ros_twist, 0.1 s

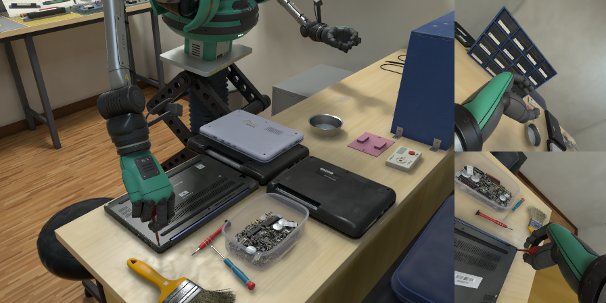R 321 -675 88, -21 -3 -98, 93 -30 -19, 10, tips 16 33 124, 24 58 125, 6 57 124, -10 44 56, -22 42 51. L 363 212 207, 37 -93 -2, -93 -36 -3, 42, tips 15 -18 124, 23 -75 126, 6 -75 125, -10 -40 66, -21 -39 60. Base. Camera 765 -1092 584, -47 72 -51, 84 54 -2

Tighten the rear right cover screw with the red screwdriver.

right_twist: {linear: {x: 0.000, y: 0.003, z: -0.005}, angular: {x: 0.01, y: 0.00, z: -0.03}}
right_gripper: {position: 0.001}
right_thumb: {thumb_x: 0.000, thumb_y: 0.000, thumb_z: 0.000}
right_index: {index_x: 0.000, index_y: 0.000, index_z: 0.000}
right_middle: {middle_x: 0.000, middle_y: 0.000, middle_z: 0.000}
right_ring: {ring_x: 0.000, ring_y: 0.000, ring_z: 0.000}
right_little: {little_x: 0.000, little_y: 0.000, little_z: 0.000}
left_twist: {linear: {x: 0.000, y: 0.000, z: 0.000}, angular: {x: 0.00, y: 0.00, z: 0.00}}
left_gripper: {position: 0.042}
left_thumb: {thumb_x: 0.000, thumb_y: 0.000, thumb_z: 0.000}
left_index: {index_x: 0.000, index_y: 0.000, index_z: 0.000}
left_middle: {middle_x: 0.000, middle_y: 0.000, middle_z: 0.000}
left_ring: {ring_x: 0.000, ring_y: 0.000, ring_z: 0.000}
left_little: {little_x: 0.000, little_y: 0.000, little_z: 0.000}
cmd_vel: {linear: {x: 0.000, y: 0.000}, angular: {z: 0.00}}
